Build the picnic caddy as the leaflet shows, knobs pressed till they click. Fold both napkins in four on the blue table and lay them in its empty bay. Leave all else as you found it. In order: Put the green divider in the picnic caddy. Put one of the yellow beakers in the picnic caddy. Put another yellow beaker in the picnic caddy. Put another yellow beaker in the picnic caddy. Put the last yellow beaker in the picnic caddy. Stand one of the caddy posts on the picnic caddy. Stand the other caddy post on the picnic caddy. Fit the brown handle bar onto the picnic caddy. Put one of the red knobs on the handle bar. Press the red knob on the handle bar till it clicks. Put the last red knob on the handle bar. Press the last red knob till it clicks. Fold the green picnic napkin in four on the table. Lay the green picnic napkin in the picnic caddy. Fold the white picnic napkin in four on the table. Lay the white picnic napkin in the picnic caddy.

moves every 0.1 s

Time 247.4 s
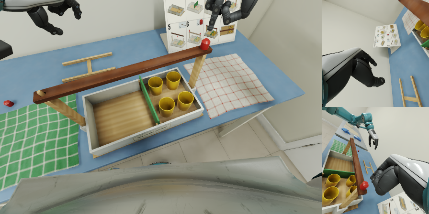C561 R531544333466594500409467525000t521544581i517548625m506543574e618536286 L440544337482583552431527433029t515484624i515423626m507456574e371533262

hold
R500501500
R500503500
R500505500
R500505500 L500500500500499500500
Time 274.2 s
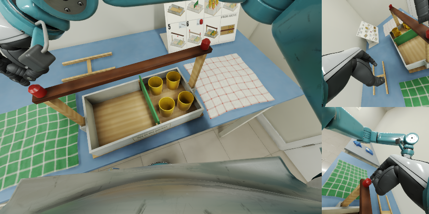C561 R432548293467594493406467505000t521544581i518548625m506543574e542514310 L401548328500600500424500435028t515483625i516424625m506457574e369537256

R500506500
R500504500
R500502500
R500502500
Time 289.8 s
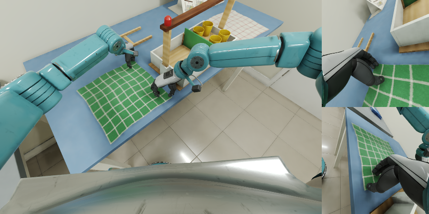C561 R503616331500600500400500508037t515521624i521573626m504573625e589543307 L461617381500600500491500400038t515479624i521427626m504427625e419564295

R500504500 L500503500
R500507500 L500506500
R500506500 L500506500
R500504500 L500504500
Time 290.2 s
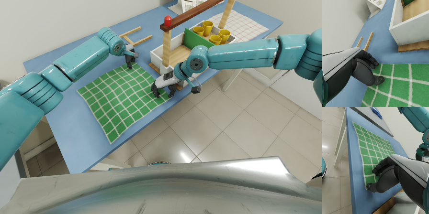C561 R503618331500600500400500508037t515520624i521573626m504573625e589544307 L461618381500600500491500400038t515479624i521427626m504427625e420565295

R500504500 L500503500
Ri500501500 L500504500
R500503500
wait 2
Rt500503500i500499500m500498500 Lt500498500i500502500m500502500
R500502500t501505499i500496499 L500503499t500495500i500504500m500501500
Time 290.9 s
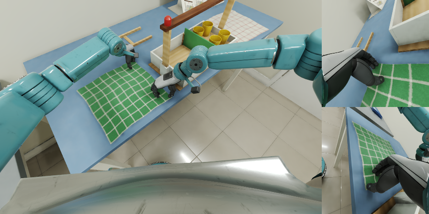C561 R503618331500600500400500508037t515520624i521572625m504572625e589544307 L461618381500600501491501400037t515479624i521428625m504428625e420565295

R499502500t501512498i500493499m500496499 L499503498t501489498i500507498m500503499
R498502500t501516497i500489498m500495499 L499503497t501484497i500511498m500505499
R497502500t501514497m500495499 L499503497t501486497m500505499
R497502500t501510498i500493499m500495499 L500503497t501490498i500507499m500505500
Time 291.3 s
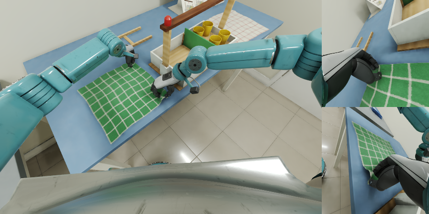C561 R502619331500600500400500508013t516536621i521562624m504567624e588544307 L461619380500600501491501400014t516464622i521438624m504433624e419566294

R498502501t500506498i500495499m500495499 L499503497t500494499i500505499m500504500
R498502501t500504499i500496499 L499502497t500496499i500504499m500504500
R498502500t500503499i500496499m500496500 L499502497t499507503i500498502m500501501
R498502500t500503500 L499503497t499507504i500497503m500502502
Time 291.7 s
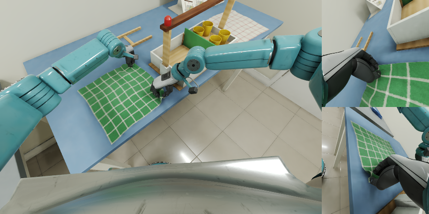C561 R501619331500600500400500508003t516541620i521557622m504562623e587545308 L460619379500600501491501400010t516463622i521441624m504437624e418566294

R498503500t500503500i500498500m500498501 L499503497t499505503i500498502
R498503501t500503500i500498500m500498501 L499504496i500500501m500503501
R498503500t500504500i500497500m500498501 Lt500499500m500501500
R498503500t500504499 L499505497t500493498i500505499m500502499
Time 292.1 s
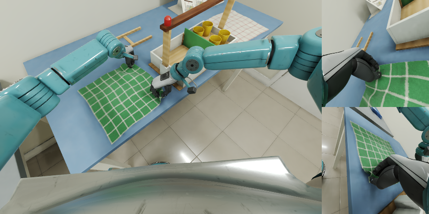C561 R500619331499600500400499508000t516541621i521555623m504558623e586545308 L460618379500600501491501400010t515465624i521440625m505439625e417567294

R498503500t500505498i500496499m500498500 L499505496t501487496i500509497m500504498
R497503500t500506498i500495499m500498500 L499504496t501486495i500509497
R497503501 L499503497t501491497
Lm500502500
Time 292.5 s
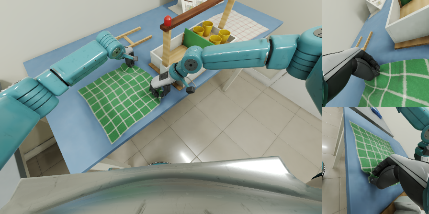C561 R499619331500600500400500508000t516541622i521554623m504557623e585545309 L460619377500600501491501400000t515455621i521446623m505442623e416567293

R500503500t500508498m500498500 L499503499
R500502500 L499504500t501494498i499505499
Ri499495499 Lm500501500
R500503500t500508497i499494498m500497499
Rt500509497 Lt501493498i500505498m500501500
Li500506498m500501500
Lt502492497
Ri500494498 Lm500501500
Li499506498
R500503500 L499504499m500501500
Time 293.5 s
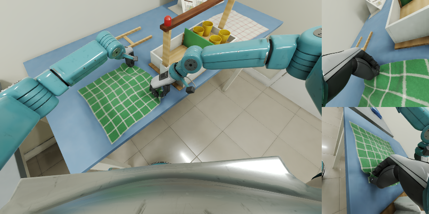C561 R498619331499600500400500508000t516541622i521554624m504556624e585545309 L460619377500600501491501400000t515455622i521447624m505445624e416567293

R498499499500499499500m500497499 L497500498499501500500
R496495497500498499500 L495496496498502500500t502492497
R494490495501497500500 L493491495499503500500i500507497m500501499
R493486494501496500500i500493497m500497499 L493486494500504500500t500506503i500499501m500499502
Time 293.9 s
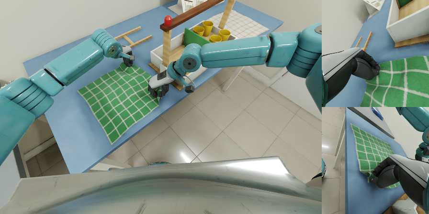C561 R497616329500600501400500505000t516541622i521555624m504556624e585544309 L458616375500600500488500401000t515455622i521446624m505446623e413566292

R492485493500495500500 L492484494500505500500t500503503i500502501m500502502
R491484492500494500500 L492484493499506500500
R491483491500494500500t500510497 L490484492499506500500t500497501i500505500m500505500
R490482491500494500500 L489483491500507500500t501495500i500506499m500505500
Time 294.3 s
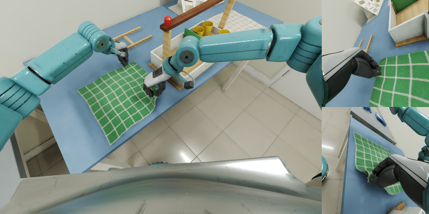C561 R493609326500600501400500496000t517541623i522555624m504556624e583541310 L454609372500600499479499402000t514458625i521447626m505448626e407564290

R491486492499495500500 L491486492500506500500t501494500i500506499m500505500
R495493496499497500500t500510496i499492497 L495493496500503500500t501495499i500503499m500501499
Lt501488496i499509497m500504498
Lt500498498i500501499m500500499
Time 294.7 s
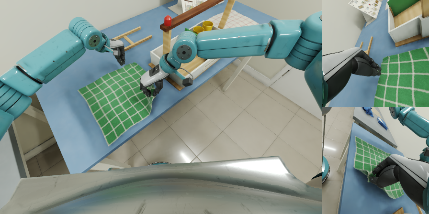C561 R491606324500600500400500492000t517541623i521555624m504556624e581540310 L453606370500600499475499403000t514458626i521450626m504450625e403562289

R500500500 L500500500t501499499
Lt501498499
Lt501496499
Lt501496499
hold
hold
Li500498500
Lt501497499
hold
hold
Lt501496498
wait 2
Lt501495499i501499500
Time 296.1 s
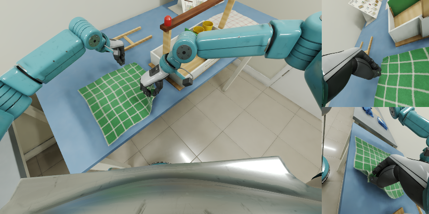C561 R491606324500600500400500492000t517541623i521555624m504556624e581540310 L453606370500600499475499403000t514460625i522451625m504450625e403562289

Lt501495499m500501500
hold
Lt501497499i500498500m499500500
hold
Lt500497499
hold
Lm501500500
hold
hold
hold
Lt501496499
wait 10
Lt501497499
hold
hold
hold
Lt501496499
hold
hold
hold
hold
hold
hold
hold
hold
Lt500497499
hold
hold
hold
hold
hold
Li501498500
Lt501496498
hold
hold
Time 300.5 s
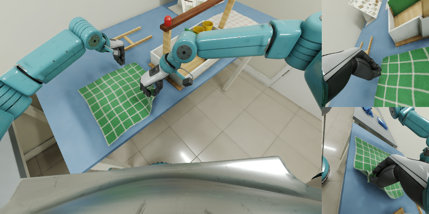C561 R491606324500600500400500492000t517541623i521555624m504556624e581540310 L453606370500600499475499403000t514460624i522452625m504450625e403562289

Lt501495499i500499500m500501500
hold
L502501500t501500500i501493501m499496500
L504502501500499500500t500514501i502480503m500488501
L506503502500498500500t500526500i502471502m500477500
L507504502500498500500t500525500i501471500m500475500
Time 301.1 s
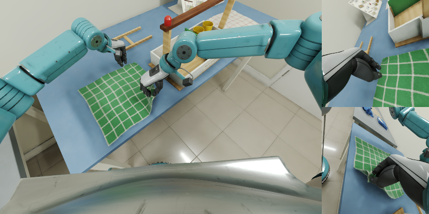C561 R491606324500600500400500492000t517541623i521555624m504556624e581540310 L454607371500600499476499403017t514471625i523438629m504439626e404563289

L508505502500498500500i499484497
L508505502500498500500i498491497m500490499
L509505502500498500500t501502500m500496500
L508505502501497500500i499498500
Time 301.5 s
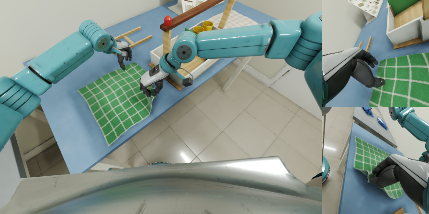C561 R491606324500600500400500492000t517541623i521555624m504556624e581540310 L458609372500600499479499402051t514487624i522420625m504421625e408564291

L508505502501497500500
L508505502500498500500t501499500i500501500
L507506503500498500500
L507507503
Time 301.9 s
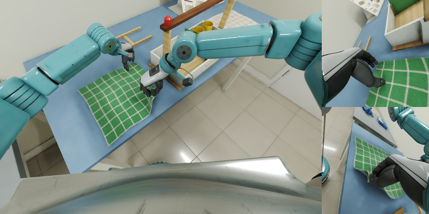C561 R491606324500600500400500492000t517541623i521555624m504556624e581540310 L461611373500600500483500401051t515487625i521420625m504420625e411565292

L506508502500499500500
L504508502
L503509502
L502508502
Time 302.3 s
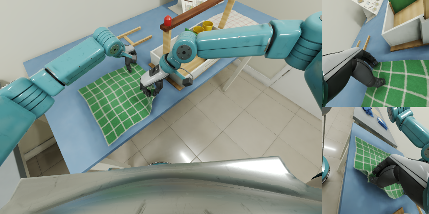C561 R491606324500600500400500492000t517541623i521555624m504556624e581540310 L463615374500600500484500401051t515486625i521421625m504420625e414567292

L502507501
L502505501
hold
hold
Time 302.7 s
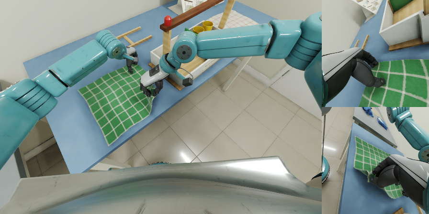C561 R491606324500600500400500492000t517541623i521555624m504556624e581540310 L464617374500600500484500401051t515486625i521421625m504420625e415567292

hold
L500501500
L500505500
L500507500
L500506500
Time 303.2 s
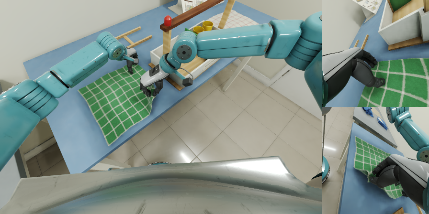C561 R491606325500600500400500492000t517541623i521555624m504556624e581540311 L464618374500600500484500401051t515486625i521421625m504421625e415568292

L500505499
Lt500499500
hold
Li499500500
hold
L499504499
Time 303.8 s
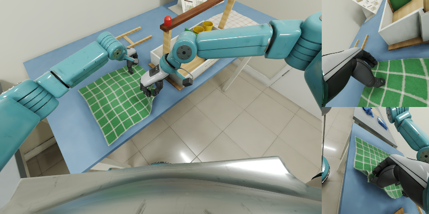C561 R491606325500600500400500492000t517541623i521555624m504556624e581540311 L464618374500600500484500401051t515486624i521421625m504421625e415568292

hold
Lt501494499i500504500m500502500
L499504498t501488499i500507500m500504500
L499505497t501483498i500511499m500506499
L499504497t501485498i500510499m500506499
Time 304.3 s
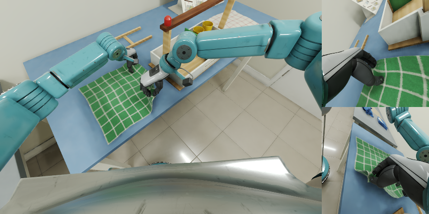C561 R491606324500600500400500492000t517541623i521555624m504556624e581540311 L464618374500600501484501401037t516477624i521426625m504424625e415568292

L499504497t501488497i500510498m500507499
L499504497t500492498i500508499m500506500
L499504497t500494499i500507499m500506500
L499504497t500495500m500505500
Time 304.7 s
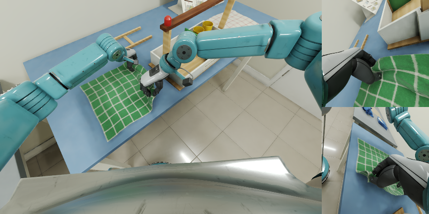C561 R491606324500600500400500492000t517541623i521555624m504556624e581540311 L464619373500600501484501401016t516465621i521437623m504432624e414569291

L499505497t500495500i500504500m500504500
L499505497t500495499i500504500m500504500
L498505497t500495499i500504500m500504500
L498505497t500495499i500504499m500504500
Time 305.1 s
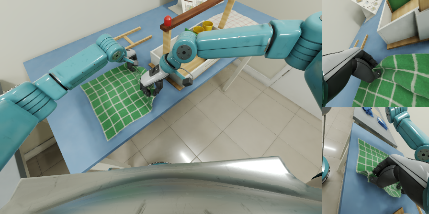C561 R491606325500600500400500492000t517541623i521555624m504556624e581540311 L464619373500600501484501401006t517460621i521441623m504437623e414569291

L498505497i500504499m500503500
L498505496t500496499m500503500
Lt500496499i500504500
L499505497m500502501
